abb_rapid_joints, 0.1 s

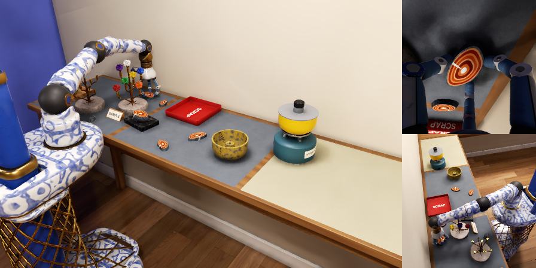R joints -21 73 -42 43 41 74 17, 695 84 869, 0 0 -100, 92 -40 0, 53, tips 0 -37 146, 28 18 146, -28 17 146. Torso joints 548. Base. Camera -694 -1073 1631, 74 45 -50, 50 -86 -3
MoveAbsJ [-21.4,72.6,-41.6,43.3,41.2,74.1,16.7], vmax, fine, tool0;
g_MoveTo 52.8;
Set_thumb [0.0,-36.8,146.3];
Set_index [28.2,18.0,146.1];
Set_middle [-28.0,17.4,145.7];
Set_torso [548.2];
Set_base [0.0,0.0,0.0];

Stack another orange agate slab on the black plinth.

MoveAbsJ [-22.1,69.3,-41.9,46.1,40.5,74.0,15.8], vmax, fine, tool0;
g_MoveTo 38.1;
Set_thumb [0.0,-28.1,144.0];
Set_index [21.5,11.9,143.1];
Set_middle [-22.0,11.4,143.1];
Set_base [0.0,0.1,0.0];
